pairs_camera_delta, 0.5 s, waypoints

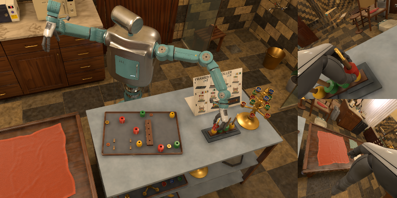R -591 -335 1533, -7 66 75, -35 69 -64, 96, tips 15 -12 123, 21 106 124, 4 106 125. L 467 186 1713, -34 71 62, -40 -70 59, 33, tips 14 -21 124, 25 -69 126, 6 -69 125. Base. Camera 2281, 7 -66 -75

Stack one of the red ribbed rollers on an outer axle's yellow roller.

R: position x=+0 y=+0 z=+0 | L: position x=+2 y=-17 z=-19 grip=+19 thumb thumb_x=+1 thumb_y=+11 thumb_z=+0 index index_x=-1 index_y=-14 index_z=+0 middle middle_x=+0 middle_y=-13 middle_z=+0
